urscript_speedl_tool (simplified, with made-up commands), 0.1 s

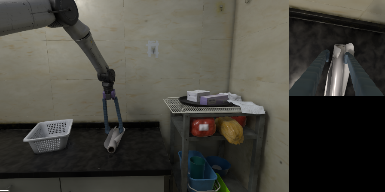R -221 437 1083, 4 98 21, 100 -5 4, 64. Camera 489, 0 17 99, 100 1 0

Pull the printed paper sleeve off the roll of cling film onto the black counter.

speedl(in_tool([0.009, 0.008, -0.031, 0.73, 0.03, 0.13]), a=5)
rq_move(169)
